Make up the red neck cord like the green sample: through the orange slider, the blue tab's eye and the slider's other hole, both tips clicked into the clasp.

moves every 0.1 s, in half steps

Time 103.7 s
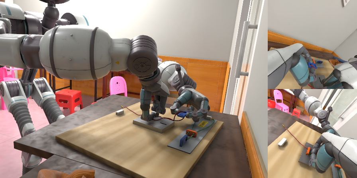C514 R518570418496600503568501573000t524548633i528566635m509555578e395515405 L545564417440537430424500565007t524463634i527426636m509444579e531541584

R489500507
R494500506
hold
hold
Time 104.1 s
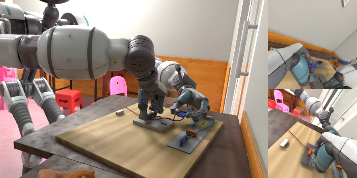C514 R516570420496600503568501573000t524548633i528566635m509555578e393516405 L545564417440537430424500565007t524463634i527426636m509444579e531541584

hold
Rt500502499i501497498
Rt501500500i500499500
Rt500499500i500501500
Rt500499500
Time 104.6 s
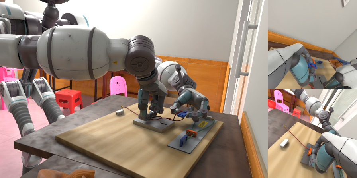C514 R516570420496600503568501573000t525547633i528566635m509555578e393516405 L545564417440537430424500565007t524463634i527426636m509444579e531541584

Rt500499500i500502500
Rt500496500i499505500m500499505
Rt500493500i499509500m500498508
Rt500493500i499508500m500499510
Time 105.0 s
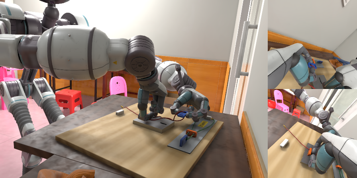C514 R516570420496600503568501573000t525543633i527572635m509554583e393516405 L545564417440537430424500565007t524463634i527426636m509444579e531541584

Rt499497500m500500508
Rm500501506
hold
hold
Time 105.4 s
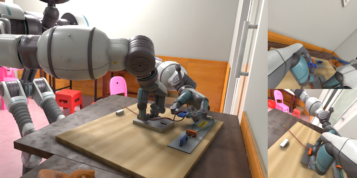C514 R516570420496600503568501573005t524540633i527577635m509554592e393516405 L545564417440537430424500565007t524463634i527426636m509444579e531541584

R504500496
R511500491498498498500
R517500489
R515502489498500498500
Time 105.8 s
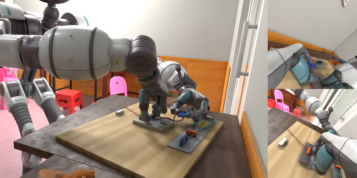C514 R518570418497600502567501574005t524540633i527577635m509554592e395516406 L545564417440537430424500565007t524463634i527426636m509444579e531541584

R510502495
R504500496
hold
hold
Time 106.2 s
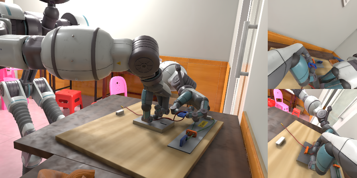C514 R520570417497600502568500574005t524540633i527577635m509554592e396516406 L545564417440537430424500565007t524463634i527426636m509444579e531541584

hold
Rt500502500i500498500
Rt500505500i500495500
Rt500505500
Rt500504500i500495500
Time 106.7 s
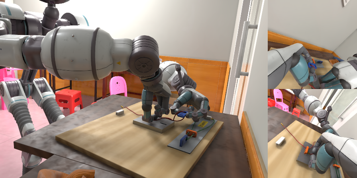C514 R520570417497600502568501574000t524545633i527572636m509554592e396516406 L545564417440537430424500565007t524463634i527426636m509444579e531541584

Rt500503500i500495500
Rt500503500i500495500
Rt501503500i501495500
Rt501504500i501495499
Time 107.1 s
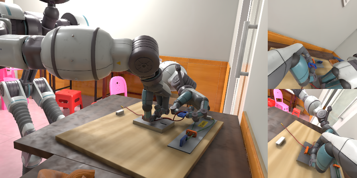C514 R520570417497600502568501574000t524548633i528566636m509554592e396516406 L545564417440537430424500565007t524463634i527426636m509444579e531541584

Rt500504500i501495499
Rt500504500
Rt500505500
Rt500505499
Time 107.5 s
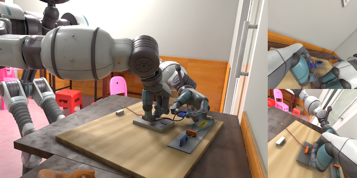C514 R519570417497600502568500574000t524550635i528565636m509554592e396516406 L545564417440537430424500565007t524463634i527426636m509444579e531541584

Rt500506499
Rt501503498
R500502500t501505497i501494497m500500497
Rt501506496i501492495m500499496
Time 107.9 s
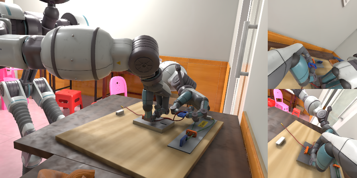C514 R519570417497600502568501574000t524551634i528565636m509555591e396516406 L545564417440537430424500565007t524463634i527426636m509444579e531541584

Rm500500496
R496500502m500500496
R494498506m500500496
R491498507m500500496
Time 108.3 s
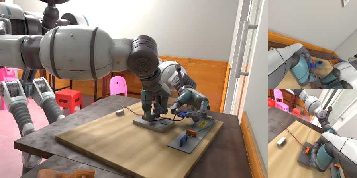C514 R519570418497600502568501574000t523550634i528565636m509554585e395516406 L545564417440537430424500565007t524463634i527426636m509444579e531541584

R491500507m500500496
R489502507m500500496
R492502505m500500496
R494500504m500501497
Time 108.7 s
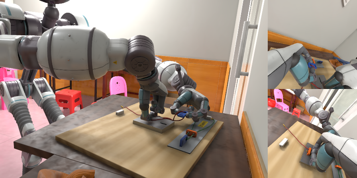C514 R517570419497600502568500574000t523550634i528565636m509555580e393516405 L545564417440537430424500565007t524463634i527426636m509444579e531541584

hold
Rm500501499
hold
hold
hold
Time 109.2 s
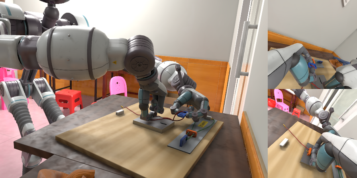C514 R517570419497600502568501574000t523550634i528565636m509556579e393516405 L545564417440537430424500565007t524463634i527426636m509444579e531541584

Rt502506497i501494497
Rt501501498i500500498m500499505
Rt501493499i499508499m500498509
Rt501490501i499512500m499500508
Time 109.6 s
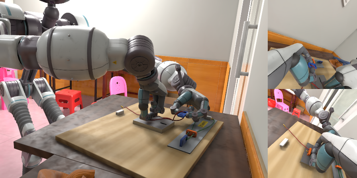C514 R517570419497600502568501574000t524547633i527569635m509554586e393516405 L545564417440537430424500565007t524463634i527426636m509444579e531541584

Rt501491501m499500508
Rt500495500m500500506
Rm500500504
hold
R502500498
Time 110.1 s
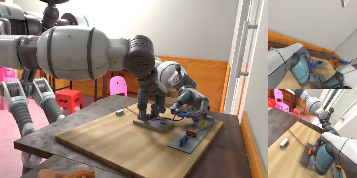C514 R517570419497600502568501574005t524540633i527577636m508554593e393516405 L545564417440537430424500565007t524463634i527426636m509444579e531541584

R509500493e508492503
R515500491
R515500491
R510502495
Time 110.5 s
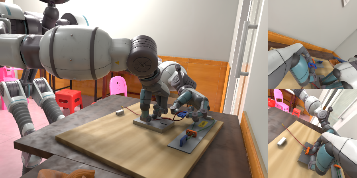C514 R519570418497600502568500574005t524540633i527577636m508554593e396515406 L545564417440537430424500565007t524463634i527426636m509444579e531541584

hold
hold
hold
Rt500502500i500499500
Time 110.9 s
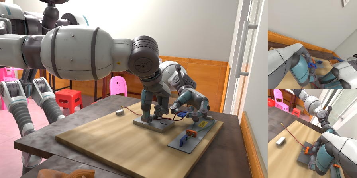C514 R519570417497600502568501574005t524540633i527577636m508554593e396515406 L545564417440537430424500565007t524463634i527426636m509444579e531541584

Rt500505500i500495500
Rt500505500
Rt500504500i500494500
Rt500503500i501494500
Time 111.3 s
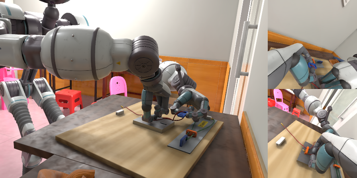C514 R519570417497600502568501574000t524545633i527571636m508554593e396515406 L545564417440537430424500565007t524463634i527426636m509444579e531541584

Rt500503500i501494500
Rt500503500i501494499
Rt500504500i501495499
Rt500504500i501495499
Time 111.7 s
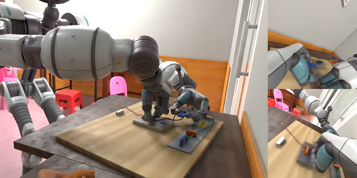C514 R519570417497600502568501574000t524548634i528565636m508554593e396515406 L545564417440537430424500565007t524463634i527426636m509444579e531541584

Rt500504500
Rt500505499
Rt500501498i500498498
Rt500504498i500496497m500500499
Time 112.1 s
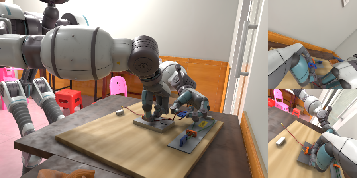C514 R519570417497600502568501574000t524549634i528564636m508554593e396515406 L545564417440537430424500565007t524463634i527426636m509444579e531541584

Rt501506497i501494496m500499496
Rt501507497i501493496
Rm500500496
Rm500500496
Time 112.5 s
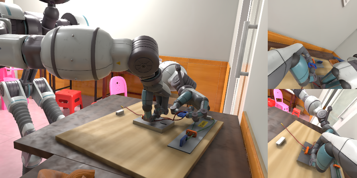C514 R519570417497600502568501574000t524549634i528564636m508554588e396515406 L545564417440537430424500565007t524463634i527426636m509444579e531541584

R498498500m500500496
R494498504m500500496
R492498505m500500496
R491500507m500500496
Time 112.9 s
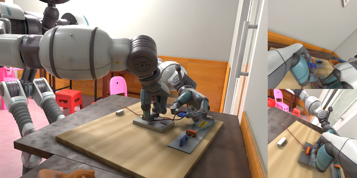C514 R518570418497600502568501574000t524549634i528564636m509554582e395515405 L545564417440537430424500565007t524463634i527426636m509444579e531541584

R491500507m500500496
R491502507m500501497
R492500503
R496500502m500501499
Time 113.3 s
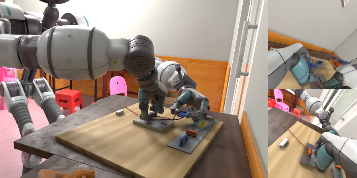C514 R517570419497600502568501574000t524549634i528564636m509555579e393516405 L545564417440537430424500565007t524463634i527426636m509444579e531541584

hold
hold
hold
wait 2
Rt501505497i501496497m500500502
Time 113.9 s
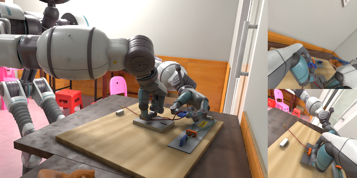C514 R517570419497600502568501574000t524549634i528564636m509555579e393516405 L545564417440537430424500565007t524463634i527426636m509444579e531541584

Rt501499498i500503498m500499507
Rt500493499i499510499m500499511
Rt500492500i498511500m500499506
Ri499507501m500500503
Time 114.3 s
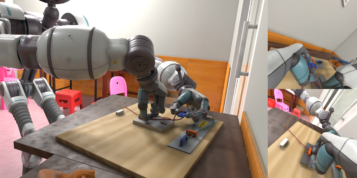C514 R517570419497600502568501574001t524543633i527574635m509554588e393516405 L545564417440537430424500565007t524463634i527426636m509444579e531541584

Rm500500503
hold
Rm500500503
R500486500m500500502
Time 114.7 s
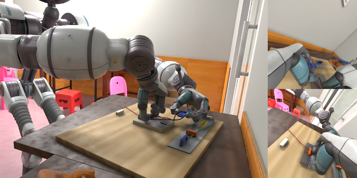C514 R517570419497600502568501574003t524541633i527575635m509554591e393516405 L545564417440537430424500565007t524463634i527426636m509444579e531541584

R500468500
R487464509502500496500
R468478524505500490500e449498480
R453496533507500488500
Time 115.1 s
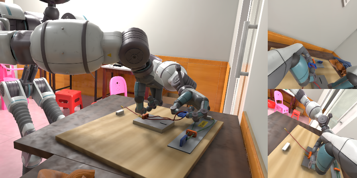C514 R514565422500600503568498574003t524541633i527575635m509554592e389514403 L546564417440537430424500565007t524463634i527426636m509444579e531541584

R452504533509500489500
R466518524507500492500
R487528509
R500530502
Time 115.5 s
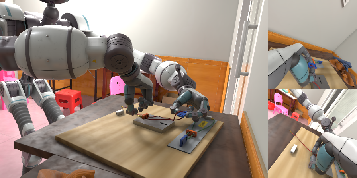C514 R508568426506600507567491573003t524541633i527575635m509554592e379519400 L545564417440537430424500565007t524463634i527426636m509444579e531541584

R502524500502500500500
R500512500
hold
hold
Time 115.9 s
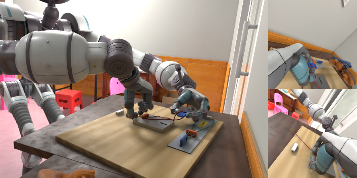C514 R508570426506600507568491573003t524541633i527575635m509554592e379521400 L545564417440537430424500565007t524463634i527426636m509444579e531541584

hold
Rt500501500i500499500
R502500500t500504500i500496500
Rt500505500i500495500
R502500500i500495500
Rt500504500i500495500
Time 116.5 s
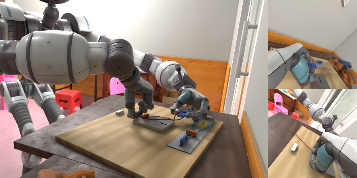C514 R508570426506600507568491573000t524545633i527570636m509554592e379521400 L545564417440537430424500565007t524463634i527426636m509444579e531541584

Rt500503500i500495500
Rt500504500i500496500
Rt500504500i500498500
Rt500501499i500498499
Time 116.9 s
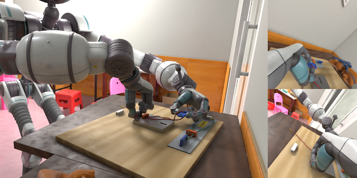C514 R508571426506600507568491573000t524549634i527566636m509554592e379521400 L545564417440537430424500565007t524463634i527426636m509444579e531541584

Rt501502498i501496497m500500498 L498500500
R496500502t501504497i501494496m500499496 L490498497504500496500
R494498506e492492497 L482496497508500495500
R487498507m500500496 L476492496509500493500
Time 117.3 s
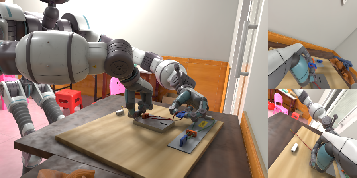C514 R508571427506600507568491573000t524549633i528565635m509553589e379520400 L544564417440540431424500565007t524463634i527426636m509444579e532537584

R483496509m500500496 L476496498511500493500
R483500509m500500496 L476498498511500491500
R485498511m500500496 L476496498511500491500e512442495
R483500511 L476496498509500493500e511450493
